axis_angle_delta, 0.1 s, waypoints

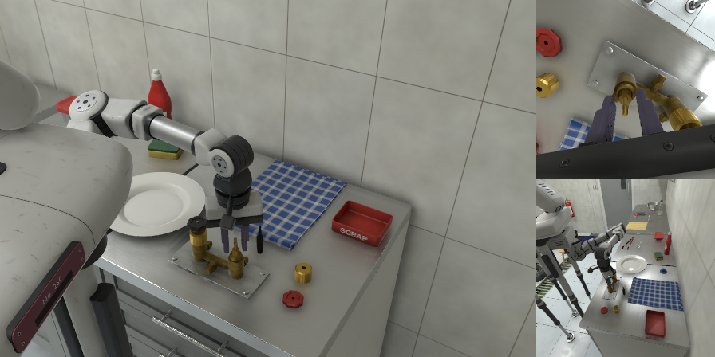R 454 -284 97, 0 0 -100, -35 94 0, 28. Base. Camera -333 -499 841, 80 15 -57, 19 -98 1

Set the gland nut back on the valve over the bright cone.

position: 0.0 0.0 4.0; rotation: 0.83 -0.52 -0.18 0.3
base: 0.0 0.0 0.0
